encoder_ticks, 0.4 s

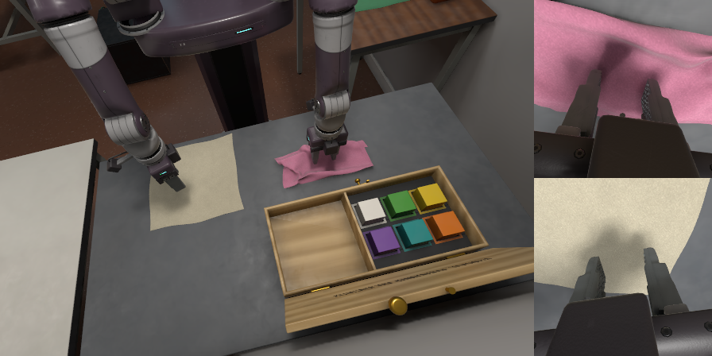R joints 2 33 39 86 0 21 -110, 443 -199 873, 0 0 -100, 95 31 0, 42. L joints 4 48 34 84 -1 14 -4, 440 215 803, 0 0 -100, -1 -100 0, 44. Torso joints 765. Base. Camera 826 37 1475, -47 0 -88, 20 97 -10
2066,2427,2491,3028,2049,2292,796,42,2093,2596,2432,3008,2039,2203,2003,44,765,0,0,2048

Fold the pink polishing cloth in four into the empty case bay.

2065,2430,2490,3025,2049,2294,797,42,2089,2643,2425,2967,2048,2203,1997,44,765,0,0,2048
